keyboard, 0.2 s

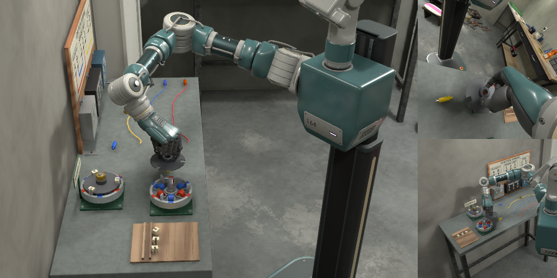R -108 952 1348, 0 100 0, 93 0 -36, 12, tips 15 29 124, 15 67 125, 7 44 63, -10 42 56, -22 41 51. Base. Camera 1063, 0 55 83, 100 -1 0

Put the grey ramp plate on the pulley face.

> d7 r6 s40 q4 x12
